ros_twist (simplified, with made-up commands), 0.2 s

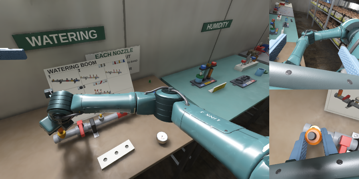R 499 174 131, 41 37 -83, 67 -74 0, 30. L 362 141 449, -8 -99 -7, -100 8 0, 110. Base. Camera 113 -24 549, 77 -22 -60, -28 -96 0

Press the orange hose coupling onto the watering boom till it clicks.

right_twist: {linear: {x: 0.036, y: 0.040, z: -0.020}, angular: {x: 0.00, y: 0.00, z: 0.00}}
right_gripper: {position: 0.000}
left_twist: {linear: {x: 0.000, y: 0.000, z: 0.000}, angular: {x: 0.00, y: 0.00, z: 0.00}}
left_gripper: {position: 0.110}
cmd_vel: {linear: {x: 0.000, y: 0.000}, angular: {z: 0.00}}
